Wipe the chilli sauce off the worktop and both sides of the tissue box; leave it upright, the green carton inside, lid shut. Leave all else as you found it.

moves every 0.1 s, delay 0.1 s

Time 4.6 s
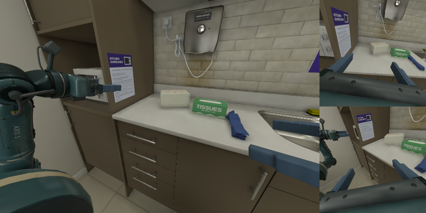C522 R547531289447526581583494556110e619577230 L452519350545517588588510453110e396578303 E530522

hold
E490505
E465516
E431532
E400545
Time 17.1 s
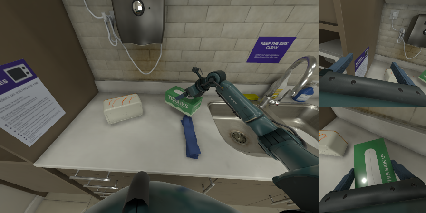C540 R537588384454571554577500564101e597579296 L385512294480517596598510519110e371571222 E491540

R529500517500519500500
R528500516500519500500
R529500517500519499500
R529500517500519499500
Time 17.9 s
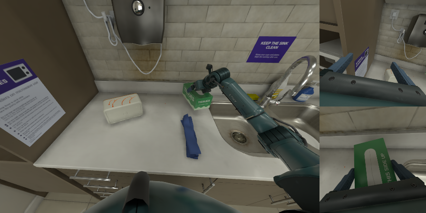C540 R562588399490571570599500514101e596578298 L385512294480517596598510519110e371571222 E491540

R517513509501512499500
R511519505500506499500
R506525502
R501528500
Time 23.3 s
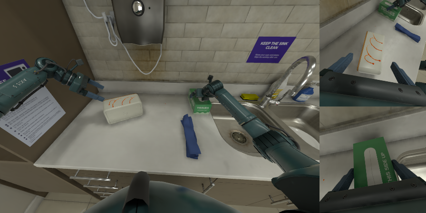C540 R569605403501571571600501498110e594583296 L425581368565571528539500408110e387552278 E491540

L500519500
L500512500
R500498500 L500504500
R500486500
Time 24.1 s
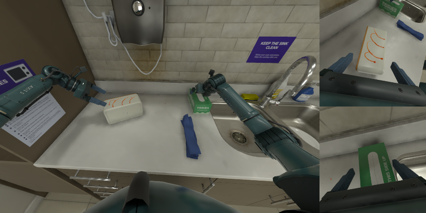C540 R568594400501571570600500499110e596579297 L425586368565571528539500408110e388554278 E491540

R484498465497492500497
R480507457496490500500
R479509453496489500500
R478511452496489499500
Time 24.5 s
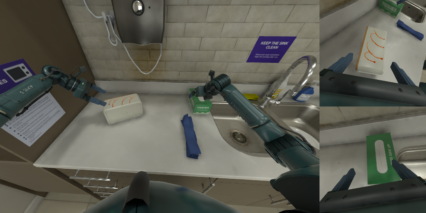C540 R559594383492574566599499513107e603582289 L425586368565571528539500408110e388554278 E491540

R478511451496489499497
R478511451496490500500
R478510451496490500500
R477510452496489499500
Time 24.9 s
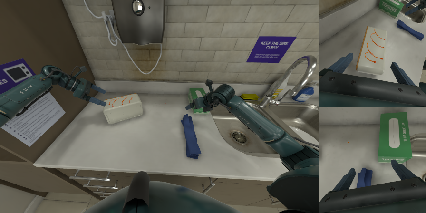C540 R550599362483578561596499528104e609583280 L425586368565571528539500408110e388554278 E491540

R477511452496489499497
R478511451496489500500
R480510454496490500500
R487506471497494500500
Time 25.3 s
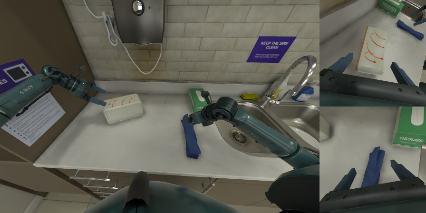C540 R539604340475582552590500544101e613583274 L425586368565571528539500408110e388554278 E491540

hold
hold
hold
hold
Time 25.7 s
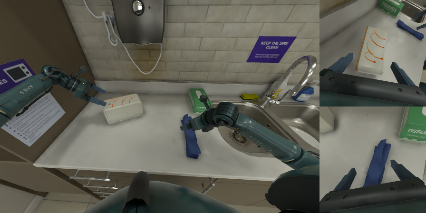C540 R539604339474582551590500545101e613584273 L425586368565571528539500408110e388554278 E491540

R501513500500500500494 L502514501502500494500
R501526501 L505527502504499489500
R501531500 L505532502504499489500
R501529500500500500493 L505529502504499491500
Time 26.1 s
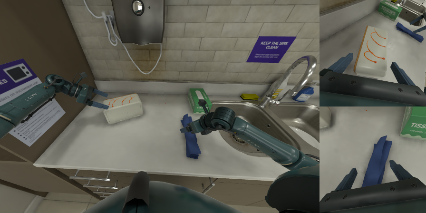C540 R539613339474582551589500545095e614586270 L427595368572562531540499408110e388561276 E491540

R501527499 L506529502503500494500
R500523499500500500493 L506528503
R500514500 L505524503
R500505500500500500493 L504519502
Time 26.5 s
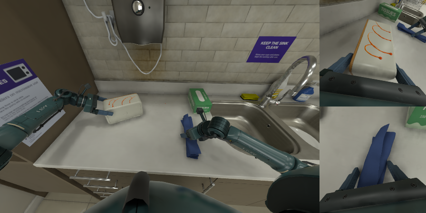C540 R539621339474582551589501545080e613588267 L429607369575557533540500408110e392568277 E491540

L502513501
R502505501499500499493 L502509501500500500493
L501505501
R501505501500500499493 L501503501500500500493
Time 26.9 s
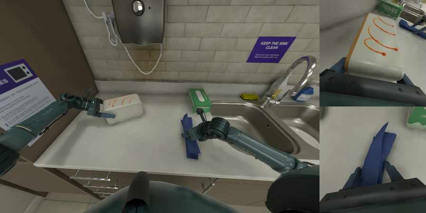C540 R539621339473582551589501545068e613588267 L430611369575557533540500408103e393570278 E491540

hold
R502505501499500499493 L501501501500500500493
hold
R502505501499500499493
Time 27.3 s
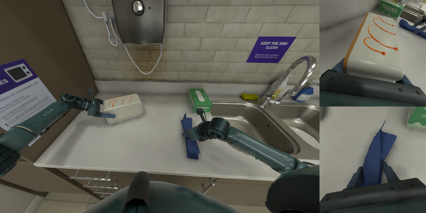C540 R539621339473581551589501545052e613588267 L430611370575557533540500408099e393570278 E491540

L500501501
R502505501499501499493 L500501501499500500504
hold
R502505501500500499493
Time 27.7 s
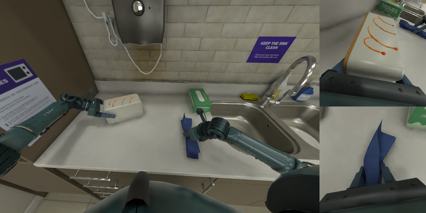C540 R539621339473582551589501545043e613588267 L430611370575557533540499408099e393570278 E491540

hold
R502505502499500499493
hold
R502505501499501499493
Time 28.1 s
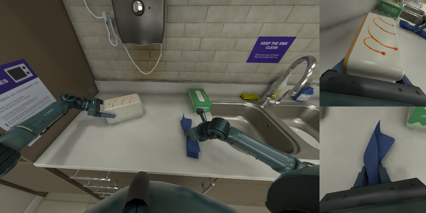C540 R539621339473581551589501545030e613588267 L430611370575557533540500408099e393570278 E491540

hold
R501505501499500499493
hold
R501505502500500499493
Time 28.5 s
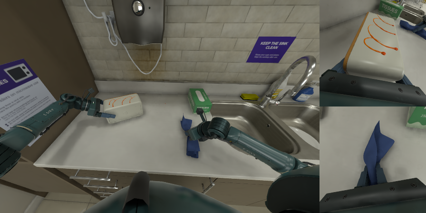C540 R539621339473582551589501545019e613588267 L430611370575557533540500408099e393570278 E491540

hold
R502505502499501499495
hold
R502505502500500499497
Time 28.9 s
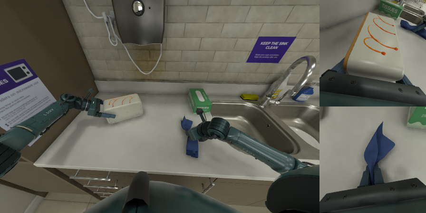C540 R539621339473582551589501545010e613588267 L430611370575557533540500408099e393570278 E491540

R502504502500500499500
R502505502499500499497
R502505502499501499504
hold
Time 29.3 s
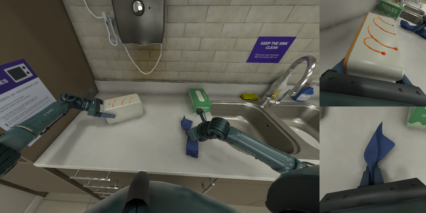C540 R539621339474582551589501545009e613588267 L430611370575557533540500408099e393570278 E491540

R502504502500500499500
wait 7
R502482503 L507500496
R502460503 L514498491
R500447501 L523498483
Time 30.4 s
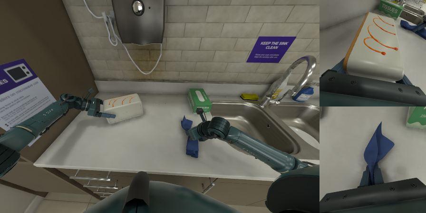C540 R539613339474582551589500545009e613586269 L433611367575557533540499408099e391570275 E491540

R500446500 L530499477
R499446501 L534499475
R498448501 L534499475500501500500
R493453500 L534499475e491498489
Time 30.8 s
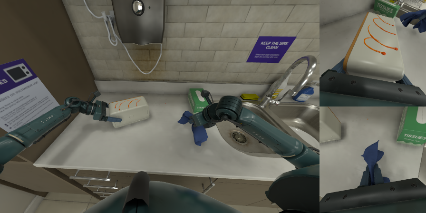C540 R539593339475582551589500545009e612580280 L444610359575558533540499409099e386572268 E491540

R486458500500499501500 L533500475500502499500e493498491
R477465501501495501500 L533500475
R469472502502490502500 L533499475
R459479502502487503500e475492527 L533499475
